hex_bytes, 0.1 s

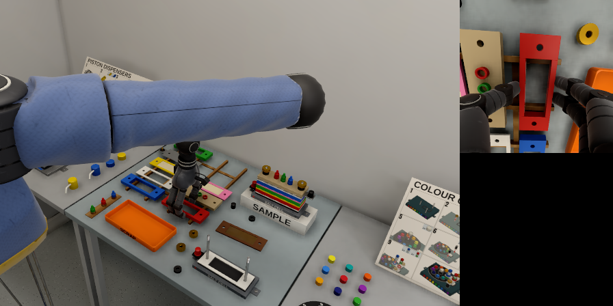R -89 915 998, -2 100 -2, -53 -3 -84, 50, tips 0 -37 176, 15 36 178, -15 36 178. Base. Camera 948, 4 56 83, 100 -7 0

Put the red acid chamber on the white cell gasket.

8018027A2800800800C43800800800800800800800800800800800800
